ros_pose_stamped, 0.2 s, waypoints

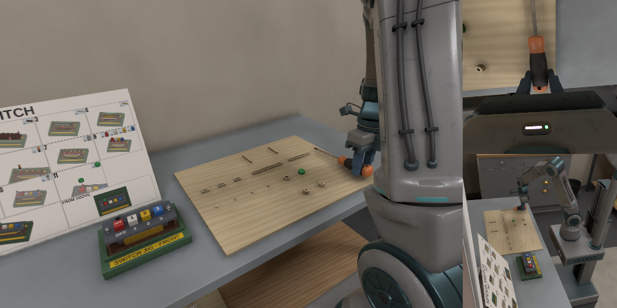R 345 -299 883, -3 0 -100, -2 -100 0, 33. Camera 14 280 1270, 77 -41 -49, -49 -87 -4
pose: {position: {x: 0.3452, y: -0.2987, z: 0.8829}, orientation: {x: -1.000, y: 0.008, z: 0.013, w: 0.000}}
gripper: {position: 0.0332}

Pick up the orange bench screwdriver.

pose: {position: {x: 0.3403, y: -0.2680, z: 0.9329}, orientation: {x: -0.991, y: 0.004, z: 0.132, w: 0.003}}
gripper: {position: 0.0319}
